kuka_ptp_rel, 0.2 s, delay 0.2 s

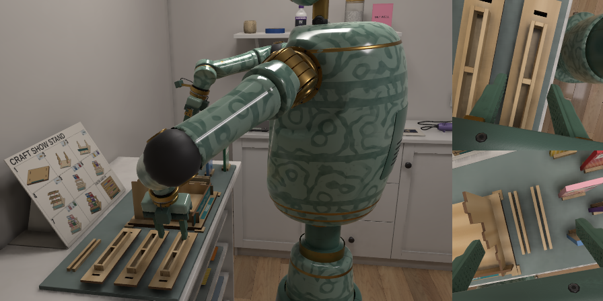R joints 90 43 -97 95 -128 76 18, 554 -209 240, 33 10 -94, 27 -96 0, 110. L joints 46 72 -79 122 -130 62 -40, 318 267 102, 8 -30 -95, -96 -28 0, 50. Torso joints 441. Base. Camera -238 1067 636, 43 -85 -31, -90 -44 -2

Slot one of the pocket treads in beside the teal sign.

L: PTP_REL {A1 -1.81, A2 -1.87, A3 -0.57, A4 -3.16, A5 -0.43, A6 -2.45, A7 -0.09}
L: GRIP(34.8)
